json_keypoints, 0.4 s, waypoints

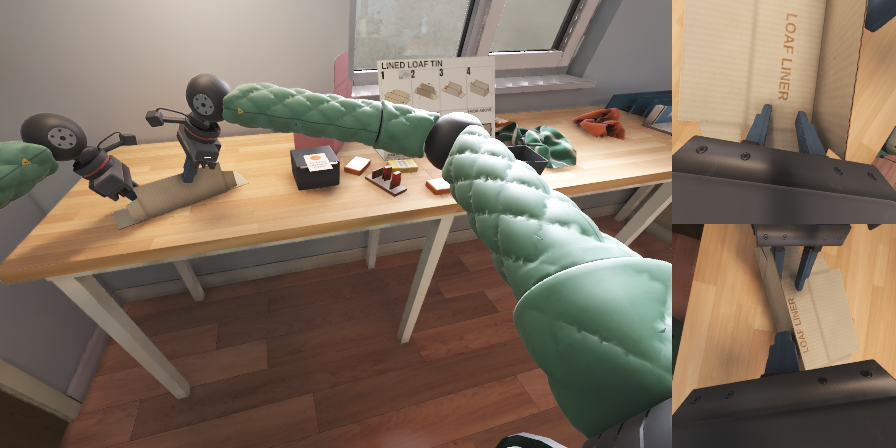R 787 177 79, 13 50 -86, 88 33 33, 0. L 795 285 16, 14 -40 -91, -94 -33 0, 34. Base. Camera 144 -19 411, 74 -20 -64, -26 -97 0
{"right": {"points": [770.8, 116.6, 181.9, 778.1, 173.3, 76.0, 795.8, 179.9, 82.6]}, "left": {"points": [778.0, 332.6, 124.9, 769.2, 276.0, 16.1, 820.6, 293.8, 16.2]}, "base": [0.0, 0.0, 0.000]}

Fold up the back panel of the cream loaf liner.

{"right": {"points": [850.7, 151.4, 232.5, 832.1, 197.3, 122.8, 851.0, 204.3, 124.4]}, "left": {"points": [777.7, 331.4, 117.2, 768.1, 274.7, 8.4, 819.9, 292.1, 8.5]}, "base": [-0.1, 0.2, 0.000]}
